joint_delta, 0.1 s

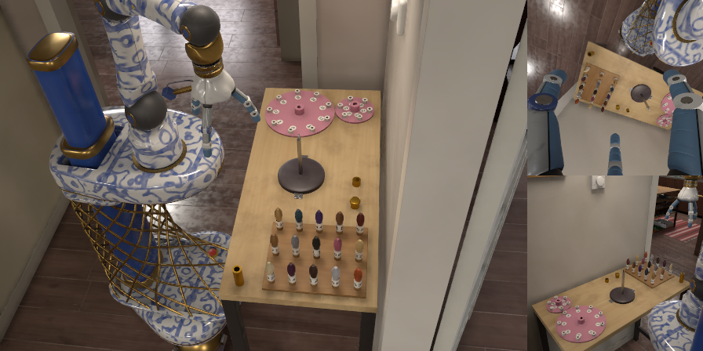R joints 28 -2 -3 88 0 94 -121, 352 -180 1246, 0 0 -100, 0 100 0, 142, tips 0 -82 147, 71 41 147, -71 41 147. Torso joints 541. Base. Camera 762 -1036 2070, -24 64 -73, 96 27 -9

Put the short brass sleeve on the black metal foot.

R500499500501500500499500 B508516539
